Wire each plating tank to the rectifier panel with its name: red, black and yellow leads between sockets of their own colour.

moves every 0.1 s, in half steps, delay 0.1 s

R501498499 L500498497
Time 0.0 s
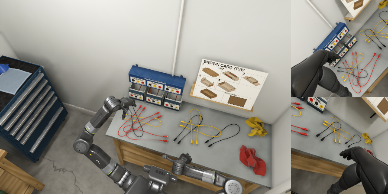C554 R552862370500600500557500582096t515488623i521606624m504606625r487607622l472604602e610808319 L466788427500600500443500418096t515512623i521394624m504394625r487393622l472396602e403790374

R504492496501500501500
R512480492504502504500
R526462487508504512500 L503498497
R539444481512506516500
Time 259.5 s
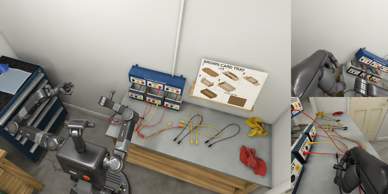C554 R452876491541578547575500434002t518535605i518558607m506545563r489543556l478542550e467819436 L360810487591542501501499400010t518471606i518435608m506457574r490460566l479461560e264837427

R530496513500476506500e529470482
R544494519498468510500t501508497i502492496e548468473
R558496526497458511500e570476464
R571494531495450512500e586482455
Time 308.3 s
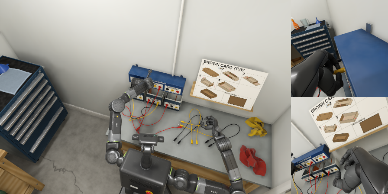C554 R585810423429542557563500578010t517529606i518564608m506543574r490540566l478539559e625836316 L473845533500589545595514473000t514464605i519444608m507455563r490457555l478458551e442806449

L497500500
L497500497
L497500497
hold
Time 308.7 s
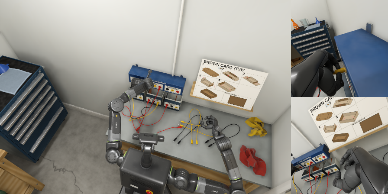C554 R586810424429542557563501578010t517529606i518564608m506543574r490540566l478539559e625836316 L473845533500589545595514472000t515464605i519444608m507455563r490457555l478458551e441805449

hold
Lt504483490i504517489
Lt501494497i501507497
Lt500501500i500500501
Lt500501500i500499500
Lt500502500i500499500
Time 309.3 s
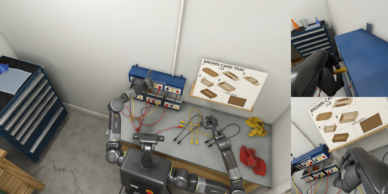C554 R586810424429542557563501578010t517529606i518564608m506543574r490540566l478539559e625836316 L473845532500589545595514472002t515466606i518442609m507455563r490457555l478458551e440805449

Lt500503500i500498499
Lt500506500i499493499m500501502r500501502l500501501
Lt501507501i499493499m500501505l501503503
Lt502503500m500502507r500501505l500501504
Lt502499500m500501507r500501504l501501503
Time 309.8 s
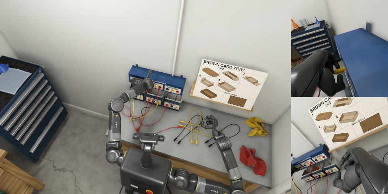C554 R586810424429542557563501578010t517529606i518564608m506543574r490540566l478539559e625836316 L473846533500589545595514472010t515471606i518438607m507456565r490458557l478460552e440805449

Lm500500506r500501507l501500506
L495492497
L495484491m499499503r500501504
L494474481i499498501
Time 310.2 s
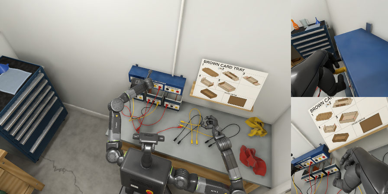C554 R586810424429542557563501578010t517529606i518564608m506543574r490540566l478539559e625836316 L473845532500589545595514472010t517471606i518436607m507457573r490459564l479461558e440805449

L492468470i500500501r500500501l500500501
L484470450i500501500
L476474428
L468480413
